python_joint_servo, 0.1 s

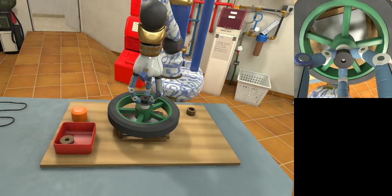R joints 35 35 45 86 -25 70 132, 559 -44 972, 0 1 -100, -48 -88 0, 27, tips 0 -20 146, 19 11 146, -19 11 146. Torso joints 483. Camera 1090 33 1277, -86 -12 -49, -18 98 9
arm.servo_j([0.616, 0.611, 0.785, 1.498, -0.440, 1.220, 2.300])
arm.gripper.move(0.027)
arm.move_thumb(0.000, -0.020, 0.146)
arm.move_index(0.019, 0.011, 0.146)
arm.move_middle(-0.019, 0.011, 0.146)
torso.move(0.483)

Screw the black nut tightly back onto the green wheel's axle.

arm.servo_j([0.572, 0.588, 0.711, 1.496, -0.395, 1.209, 2.533])
arm.gripper.move(0.014)
arm.move_thumb(0.000, -0.016, 0.144)
arm.move_index(0.013, 0.008, 0.143)
arm.move_middle(-0.014, 0.008, 0.143)
